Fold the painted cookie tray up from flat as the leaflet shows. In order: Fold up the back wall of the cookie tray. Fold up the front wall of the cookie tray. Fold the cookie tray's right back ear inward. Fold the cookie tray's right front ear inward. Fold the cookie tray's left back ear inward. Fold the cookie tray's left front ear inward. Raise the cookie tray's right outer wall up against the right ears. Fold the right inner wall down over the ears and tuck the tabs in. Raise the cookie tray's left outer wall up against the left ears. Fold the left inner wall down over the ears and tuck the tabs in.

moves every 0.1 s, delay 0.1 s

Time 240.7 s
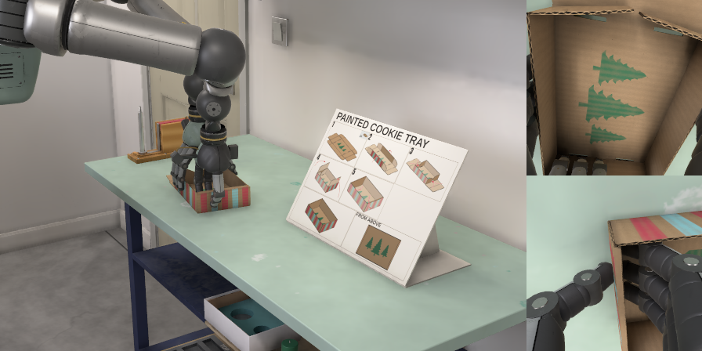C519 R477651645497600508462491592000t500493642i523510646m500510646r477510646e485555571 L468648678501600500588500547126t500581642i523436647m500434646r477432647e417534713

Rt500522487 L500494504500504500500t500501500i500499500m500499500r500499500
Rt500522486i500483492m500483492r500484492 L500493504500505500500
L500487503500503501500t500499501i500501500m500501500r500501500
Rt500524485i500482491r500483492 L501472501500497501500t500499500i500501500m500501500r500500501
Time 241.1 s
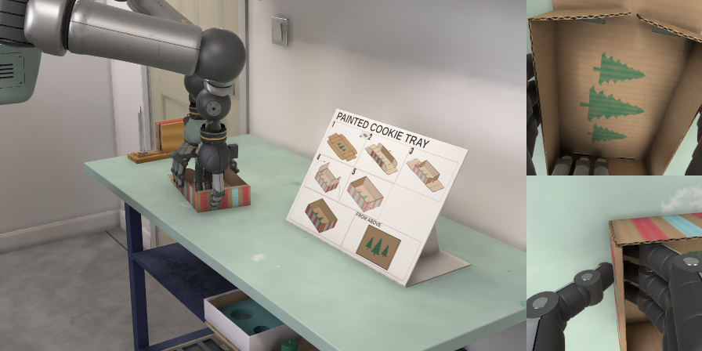C519 R477651645497600508462491592000t500493641i523510646m500510646r477510646e485555571 L468646680500600500591500542126t500583642i523434646m500433646r477431647e416532714

L502465499500490501500t500501499i500499500m500499500r500498500
L503475497499485502500t500499500i500497500m500497500r500497500
L505487498499483502500t500494502i500496500m500496500r500500499
L506493498498483502500t500492503i500496500r500501500
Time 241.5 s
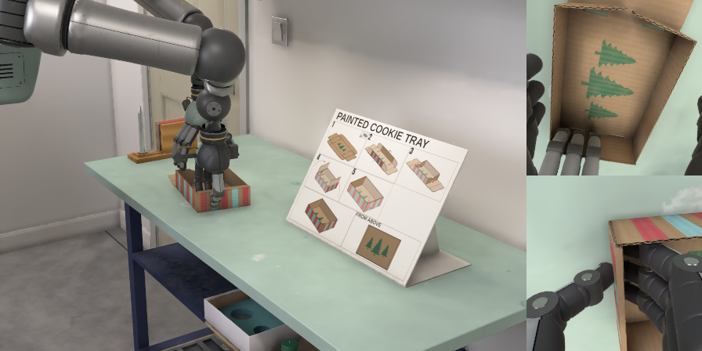C519 R477651645497600508462491592000t500493641i523510646m500510646r477510646e485555571 L470635679498600499583502556126t500582642i523433646m500431646r477429647e416527714

R499500500 L507496499498482502500t500492503i500499500m500501501r500502500
R499501500 L507497500498482502500t500493502i500501500r500499500
R499502500 L507497501498482502500t500490504i500506501m500506502r500504501
R499502500t500523486m500482491 L507497501498483502500t500498500i500501500m500501500r500501500
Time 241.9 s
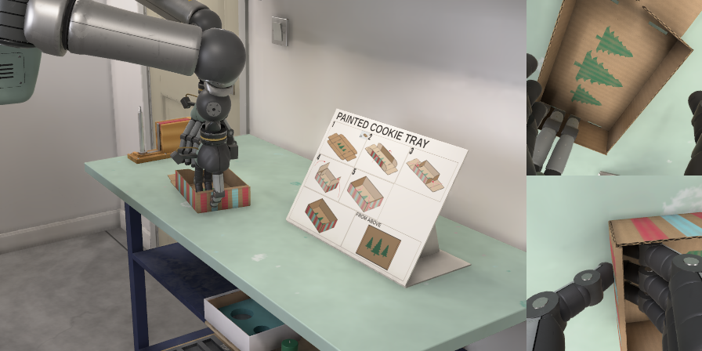C519 R477651645497600508462491592000t500493641i523510646m500510646r477510646e485556571 L473633679496600495565506576124t500573645i523432646m500431647r477430647e417530713

R499504499 L507499501498482501500t500497500i500503500m500504500r500504500
R499505499 L508499501498482501500t500498499i500502500r500504500e503503497
R499505499 L508498502498482501500t500497500i500505500m500504500e502505497
L508498501498482501500t500496500m500503500r500504500e502507498
